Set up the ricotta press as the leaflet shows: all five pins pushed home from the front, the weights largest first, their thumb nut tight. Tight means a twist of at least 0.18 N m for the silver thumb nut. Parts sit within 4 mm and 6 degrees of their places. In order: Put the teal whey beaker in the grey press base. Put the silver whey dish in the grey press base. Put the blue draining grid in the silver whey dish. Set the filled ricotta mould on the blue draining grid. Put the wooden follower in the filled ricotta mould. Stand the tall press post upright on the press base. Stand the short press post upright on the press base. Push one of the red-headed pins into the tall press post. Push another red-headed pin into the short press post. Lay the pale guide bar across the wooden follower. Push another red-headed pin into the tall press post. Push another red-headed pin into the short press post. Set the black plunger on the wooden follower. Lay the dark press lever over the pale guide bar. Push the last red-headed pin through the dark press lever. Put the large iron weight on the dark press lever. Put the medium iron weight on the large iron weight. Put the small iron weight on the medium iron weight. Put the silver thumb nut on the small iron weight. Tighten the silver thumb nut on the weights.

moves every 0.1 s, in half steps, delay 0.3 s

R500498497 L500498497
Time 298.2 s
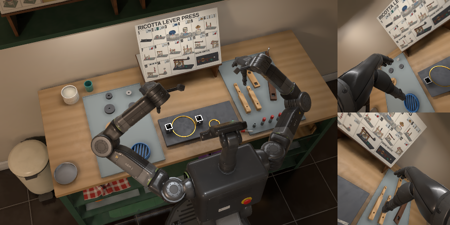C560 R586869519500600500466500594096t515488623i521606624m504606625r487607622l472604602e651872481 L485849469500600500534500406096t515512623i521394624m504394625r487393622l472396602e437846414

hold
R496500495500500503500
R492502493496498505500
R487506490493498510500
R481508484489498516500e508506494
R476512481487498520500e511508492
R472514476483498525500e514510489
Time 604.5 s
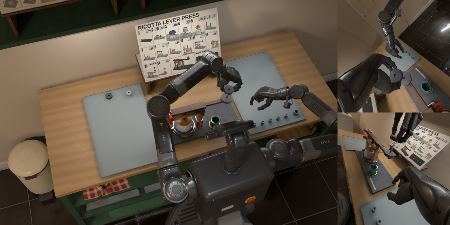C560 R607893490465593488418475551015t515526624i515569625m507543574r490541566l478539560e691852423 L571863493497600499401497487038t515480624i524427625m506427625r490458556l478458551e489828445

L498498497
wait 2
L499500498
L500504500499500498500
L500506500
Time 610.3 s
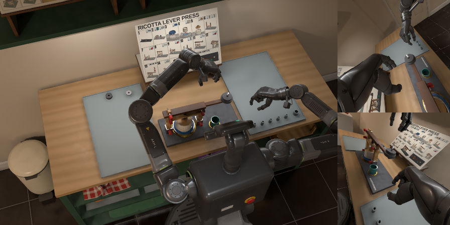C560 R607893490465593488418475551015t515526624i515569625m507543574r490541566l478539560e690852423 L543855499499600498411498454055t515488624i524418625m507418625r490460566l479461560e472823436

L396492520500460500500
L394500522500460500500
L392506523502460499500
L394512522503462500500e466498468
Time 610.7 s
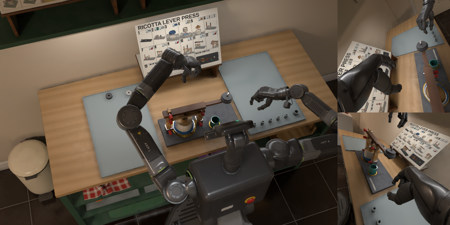C560 R607893490464593488418475551015t515526624i515569625m507543574r490541566l478539560e691852423 L523852504499600498427498431055t515488624i524418625m507418625r490460566l479461560e461820429

L393520520501460502500
L394526519501462502500
L393536520501462502500
L396546520500462500500
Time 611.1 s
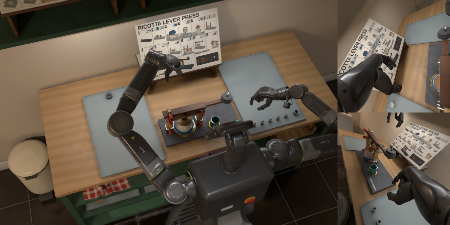C560 R607893490465593488418475551015t515526624i515569625m507543574r490541566l478539560e691852423 L504854508500600498446499416055t515488624i524418625m507418625r490460566l479461560e453821422

L400552520500462500500e479516486
L404560519501464502500e482518489
L409564518501464502500e485520494
L410568517501466502500e487526500
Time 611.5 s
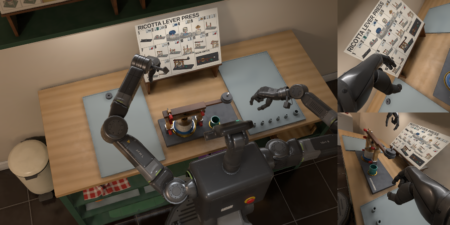C560 R607893490465593488418475551015t515526624i515569625m507543574r490541566l478539560e691852423 L480862513500600498474499403055t515488624i524418625m507418625r490460566l479461560e447824418

L410568517503466500500e488526501
L410570517503466500500e491530504
L410570517503466500500e494530509
L412572516500468500500e500536513
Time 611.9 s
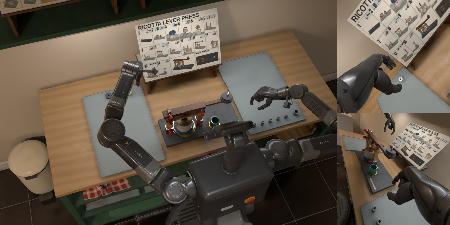C560 R607893490464593488418475551015t515526624i515569625m507543574r490541566l478539560e691852423 L462876517500600499498499400055t515488624i524418625m507418625r490460566l479461560e444828416

L413568517501468502500e506532521
L415570516501468502500
L415574516501466502500
L419570515501468502500
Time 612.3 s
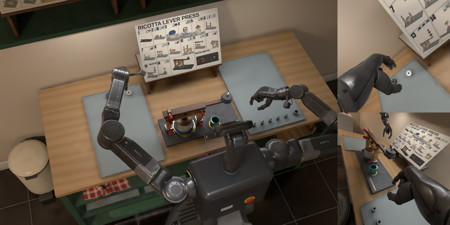C560 R607893490465593488418475551015t515526624i515569625m507543574r490541566l478539560e691852423 L444890520501600499521499402055t515488624i524418625m507418625r490460566l479461560e443835418

L428570514501472502500
L446566511501480502500
L464562505500488500500
L481550502502494499500
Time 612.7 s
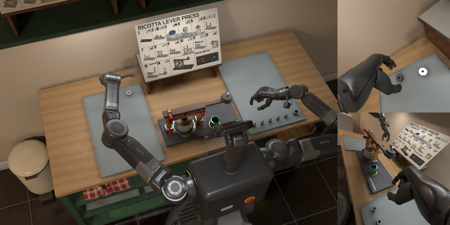C560 R607893490465593488418475551015t515526624i515569625m507543574r490541566l478539560e691852423 L427905524500600500543500410055t515488624i524418625m507418625r490460566l479461560e445844423

L493534500
L497518500501498502500
L499506498
hold
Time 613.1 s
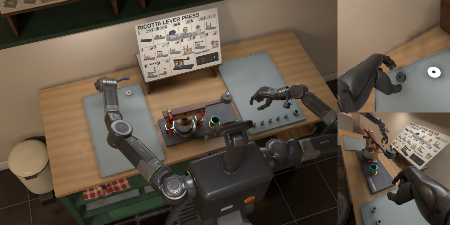C560 R607893490465593488418475551015t515526624i515569625m507543574r490541566l478539560e691852423 L421916525501600500550499413055t515488624i524418625m507418625r490460566l479461560e449853428

hold
hold
Lt500495500i500505500m500505500
hold
Lt501497500i500501500m500502500
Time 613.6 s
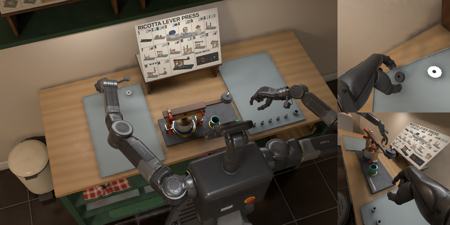C560 R607893490465593488418475551015t515526624i515569625m507543574r490541566l478539560e691852423 L421918525500600500550500414055t515488624i524418625m507418625r490460566l479461560e449855429

Lt501490499i499505500m500505499r500500499l500500498
L500502497t500499500i500502500m500502500r500500501l501500500
L500508497t500492499i500506499m500505499r500500499l500500499
L499518496500502500500t500504500i500499500m500498500r500500501l500500501
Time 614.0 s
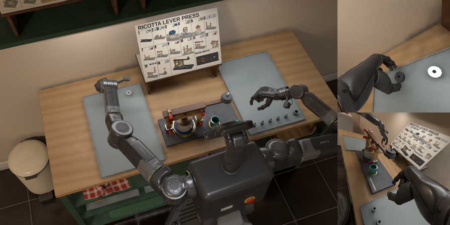C560 R607893490465593488418475551015t515526624i515569625m507543574r490541566l478539560e691852423 L421918525500600500550500414047t515484624i524422625m507422625r490460566l479461560e450855429

L500524497i500498500m500498500
L500526497
L500520497
L500510497
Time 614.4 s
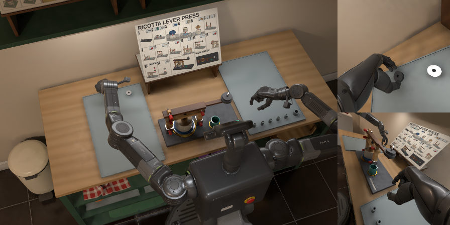C560 R607893490465593488418475551015t515526624i515569625m507543574r490541566l478539560e691852423 L421921525500600500550500413039t515480624i524425625m507425625r490460566l478461559e450856429

hold
hold
hold
L499500498
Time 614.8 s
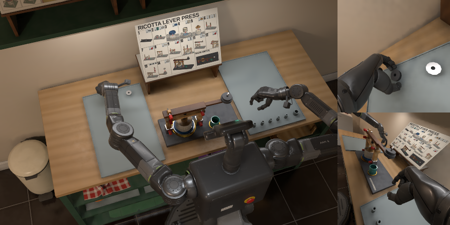C560 R607893490465593488418475551015t515526624i515569625m507543574r490541566l478539560e691852423 L421925525500600500550500413044t515483624i524424625m507424625r490460566l478461560e450858429

Lt500495500i500505500m500505500
hold
Li500505500m500505500
Lt500496500i500505500m500505500
Li500505500
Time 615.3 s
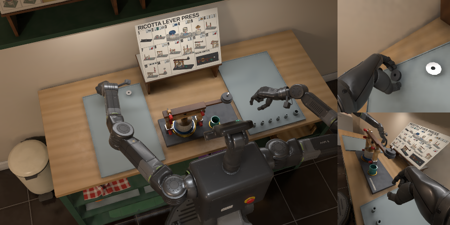C560 R607893490465593488418475551015t515526624i515569625m507543574r490541566l478539560e691852423 L421925525500600500550500413040t515481624i524426625m507426625r490460566l478461560e450859429

Lt500497500i500505500m500505500
Lt500502500i500505500m500499500
Lt499500500i500501500m500501500
Lt500491499i499503499m500504499r500500499l500500499
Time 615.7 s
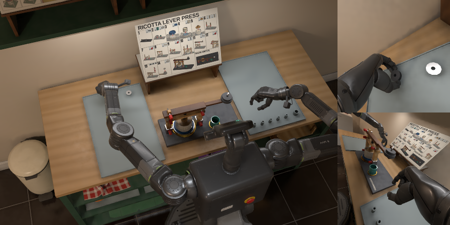C560 R607893490465593488418475551015t515526624i515569625m507543574r490541566l478539560e691852423 L421925525500600500550500413032t515477624i524431625m507430625r490460566l478461560e450859429

Lt501483496i499506498m499508497r500500497l501500497
Lt502479495i499509498m499509497
Li499509498r500500497l501499497
L499494498i499510498m500510497r500500497l501499497
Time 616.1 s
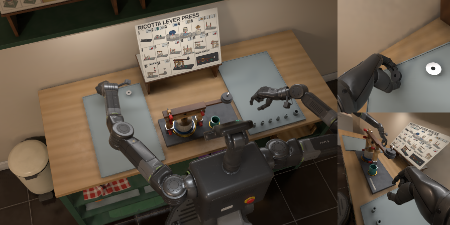C560 R607893490465593488418475551015t515526624i515569625m507543574r490541566l478539560e690852423 L421925525500600500550500413031t515478624i524432625m507431625r490460566l478461559e450859429

L500484497r500500497e497484500
L503464498r500500497l500500498e494470495
L508438497500502500500e490458490
L519418496500504500500i498510497r500499497l500500498e486448485
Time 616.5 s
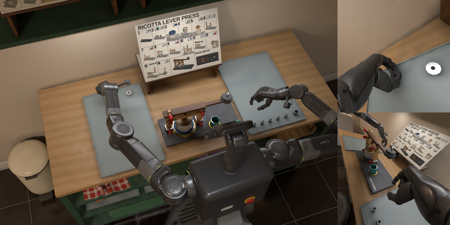C560 R607893490465593488418475551015t515526624i515569625m507543574r490541566l478539560e690852423 L421924525500600500550500413028t515475624i524433626m506432625r490460562l479460555e450859429

L534406495500508497500e486442481
L548400494500512497500
L560396493499514496500r499499498l500499499
L566398491499514496500
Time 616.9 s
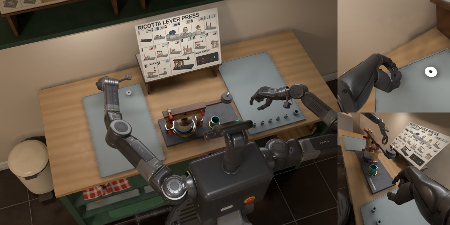C560 R607893490465593488418475551015t515526624i515569625m507543574r490541566l478539560e691852423 L423915525500600500549500413028t515476624i524433626m506432625r490460559l479460553e448851427

L568400492499514496500
L568400492499514496500t502480494r500498499l500499499e507446490
Re500502500 L567400493499516496500e514446495
L570398493499516496500
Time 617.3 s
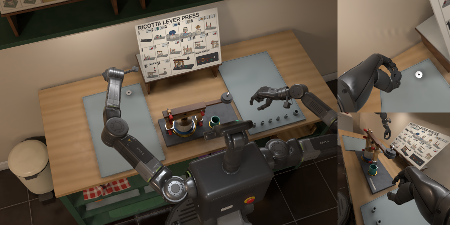C560 R607893490464593488418475551015t515526624i515569625m507543574r490541566l478539560e691852423 L436892524502600500540499408028t515476624i524433625m506432625r490458556l479459551e446839423

L570406490498516497500
L577400493500518497500
L580408490499520496500
L587416490499520496500e529462506
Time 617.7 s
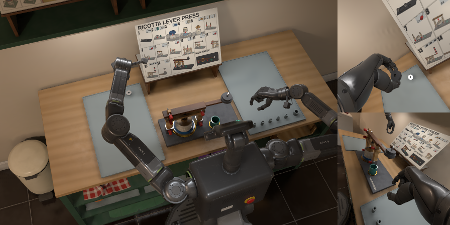C560 R607893490465593488418475551015t515526624i515569625m507543574r490541566l478539560e691852423 L448875523505600499531498405028t515475624i524433625m506432625r490457556l478458551e448829421

L590424490499522496500e532466509
L597434490500524497500e533468511
L603448488500528497500e532474513
L610464488500530497500
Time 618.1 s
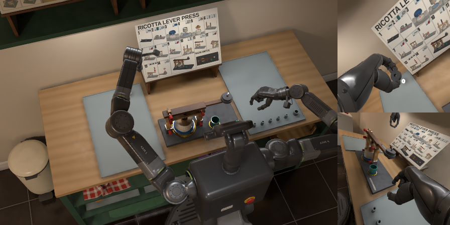C560 R607893490465593488418475551015t515526624i515569625m507543574r490541566l478539560e691852423 L467855521507600498516497401028t515475624i524433625m506432625r490457556l478458551e453821422

L612478486499530496500
L615488484500532497500
L617494480500534497500e529496519
L618496475502536499500e530494517
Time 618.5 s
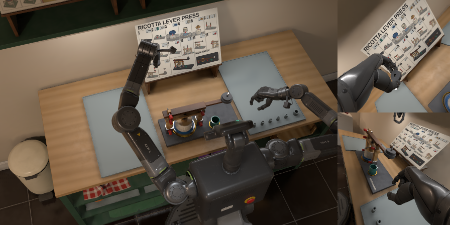C560 R607893490465593488418475551015t515526624i515569625m507543574r490541566l478539560e691852423 L489846520508600497497497400028t515475624i524433625m506432625r490457556l478458551e459816424

L615496470502536499500e530494517
L615498464500536500500e532496516
L612498459500536500500
L611502455503538500500
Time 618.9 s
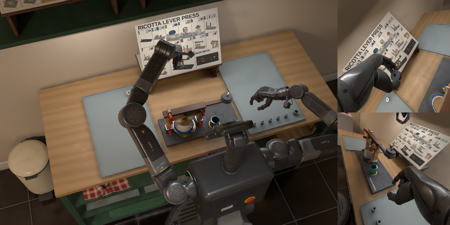C560 R607893490465593488418475551015t515526624i515569625m507543574r490541566l478539560e691852423 L513845516508600495473497404028t515475624i524433625m506432625r490457556l478458551e465815428

L609504452504538502500
L603510454504540502500e536500518
L598514454502540503500
L592522459502540503500
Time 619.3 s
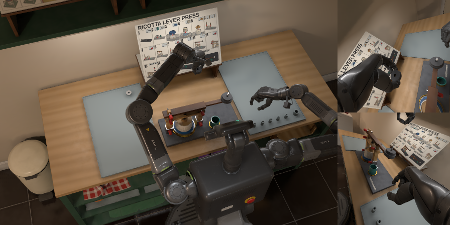C560 R607893490465593488418475551015t515526624i515569625m507543574r490541566l478539560e691852423 L533845509506600494452497412028t515475624i524433625m506432625r490457556l478458551e471815431

L586528461505542504500
L578534464505540504500
L569540466505538504500
L554546472504530505500
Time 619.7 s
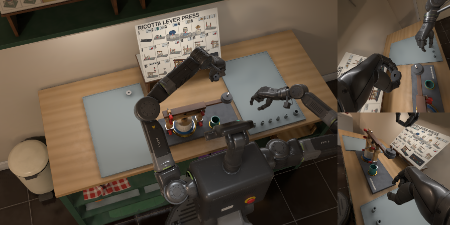C560 R607893490465593488418475551015t515526624i515569625m507543574r490541566l478539560e691852423 L556850500501600495427497432028t515475624i524433625m506432625r490457556l478458551e478815435

L537550480502522503500e519524516
L520546487501512502500e510518510
L505534494e501512504
L499520498
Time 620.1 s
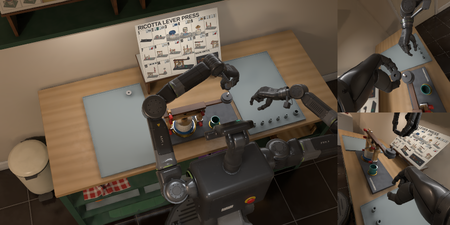C560 R607893490465593488418475551015t515526624i515569625m507543574r490541566l478539560e691852423 L569859494496600499413496451028t515475624i524433625m506432625r490457556l478458551e485821440

hold
hold
hold
L498500497502500499500
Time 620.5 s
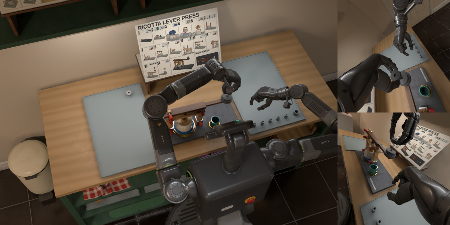C560 R607893490465593488418475551015t515526624i515569625m507543574r490541566l478539560e690852423 L571865494496600499411496454028t515475624i524433625m506432625r490457556l478458551e485823442

L498502497500500497500
L498506497500500497500
L499508498
L499510498
L496510498
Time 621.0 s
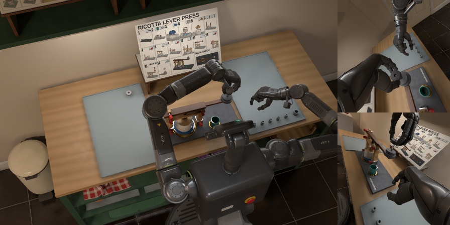C560 R607893490464593488418475551015t515526624i515569625m507543574r490541566l478539560e691852423 L571866494496600500411497454028t515475624i524433625m506432625r490457556l478458551e485824442

L498510497
L496508498
L499508498
L499508498
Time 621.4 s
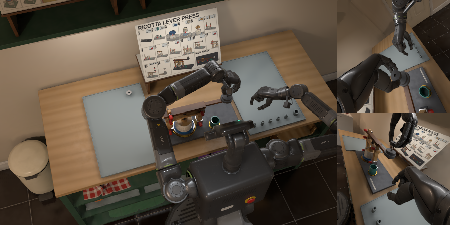C560 R607893490465593488418475551015t515526624i515569625m507543574r490541566l478539560e690852423 L571868494497600500411498454028t515475624i524433625m506432625r490457556l478458551e484825442

L499510498
L498510497
L498510497
L498510497
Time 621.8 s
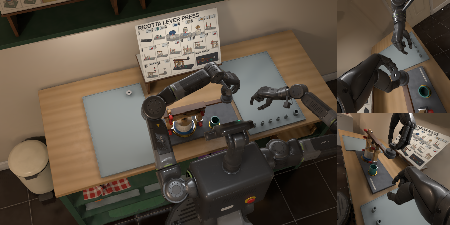C560 R607893490465593488418475551015t515526624i515569625m507543574r490541566l478539560e690852423 L571870494497600500411497454028t515475624i524433625m506432625r490457556l478458551e484826443

L498508497
L499506498
L499504498
hold
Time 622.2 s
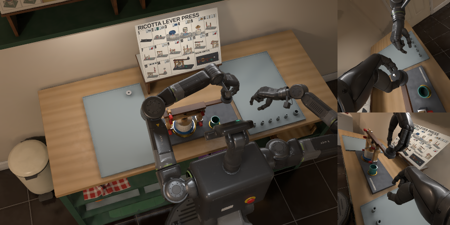C560 R607893490465593488418475551015t515526624i515569625m507543574r490541566l478539560e690852423 L571873494497600500411497454028t515475624i524433625m506432625r490457556l478458551e483828443

hold
hold
Lt501490498i499505499m500505499
Lt500501500i500501500m500501500
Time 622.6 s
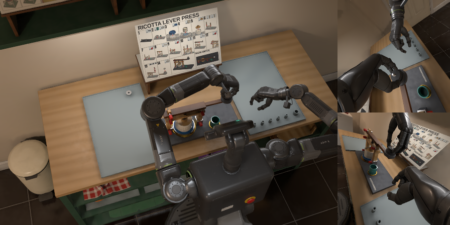C560 R607893490464593488418475551015t515526624i515569625m507543574r490541566l478539560e690852423 L571874494497600500411497454028t515475624i524433625m506432625r490457556l478458551e483828443

Li500499500m500499500
Lt500501500i500498500m500498500
Lt500501500i500497500m500498500
Lt500502500i500497500m500497500
Lt500506500i500493500m500494500r500502504l500501503
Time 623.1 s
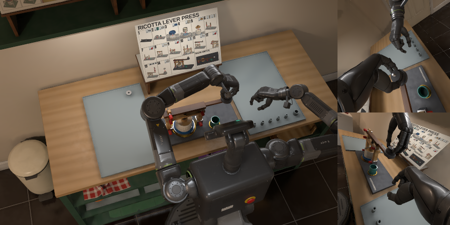C560 R607893490464593488418475551015t515526624i515569625m507543574r490541566l478539560e691852423 L571874494497600500411498454031t515478624i524432626m506431626r490457556l478458551e483828443

Lt500505500
Lt500503500r500502507l501502506
Ll501501503
Lr500500504
Lr500500502l500500502
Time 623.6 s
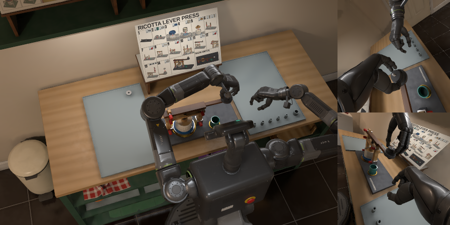C560 R607893490464593488418475551015t515526624i515569625m507543574r490541566l478539560e690852423 L571874494497600500411497454043t515482624i524425626m506425626r490459559l478459553e483828443

Lr500500502
hold
Lr500500501l500500502
hold
L499490498
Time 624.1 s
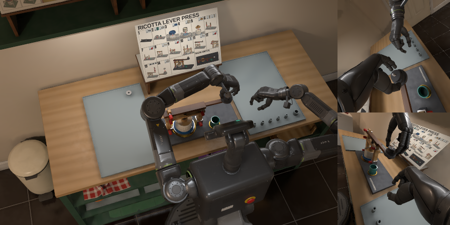C560 R607893490465593488418475551015t515526624i515569625m507543574r490541566l478539560e690852423 L571874494497600500411497454045t515483624i524423626m506424626r490459565l478461558e483828443

L499476498
L499456498e508478494
L498436497e511470492
L498432497e514470492
L498446497e511482494
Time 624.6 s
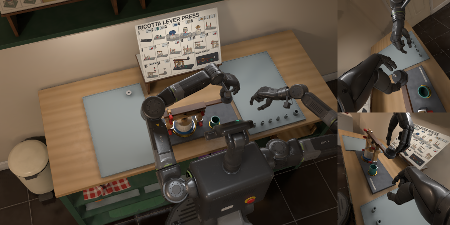C560 R607893490465593488418475551015t515526624i515569625m507543574r490541566l478539560e690852423 L571871494497600500411498454045t515483624i524423626m506424626r490459566l478461559e483828443

L499464498e509486496
L497482500e505492496
hold
hold
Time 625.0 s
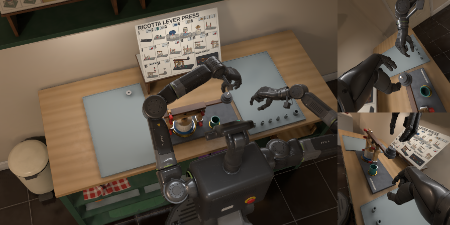C560 R607893490464593488418475551015t515526624i515569625m507543574r490541566l478539560e690852423 L571860493497600500411498454045t515483624i524423626m506424626r490459566l478461559e485822441

hold
R499492498e500484497 L500492497e501526512
R499478498503500500500e500458497 L501478494502502499500e507562527
R499464498e500438497 L499464496e520578530
R498460497e500434500 L497460500e534568522
